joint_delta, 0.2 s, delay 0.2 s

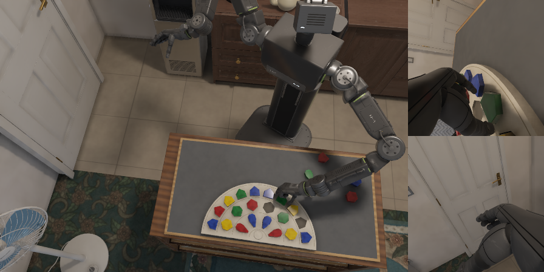R joints 30 139 -21 140 -117 63 -8, 396 -458 468, 84 -10 -53, -15 -99 -6, 81, tips 13 -10 103, 18 89 104, 3 90 105, -11 90 102, -24 88 86. L joints 64 69 -97 100 115 -21 -97, 499 270 63, 52 2 -85, -3 100 0, 36, tips 12 -6 105, 12 -73 105, 5 -37 62, -9 -34 55, -18 -33 50. Torso joints 768. Base. Camera 962 266 1570, -30 -28 -91, -60 80 -5

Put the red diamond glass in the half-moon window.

R501501500501500500500500 L521636480592451504614504t500503500i500498500m500500500r500500499l500500500 B500500500
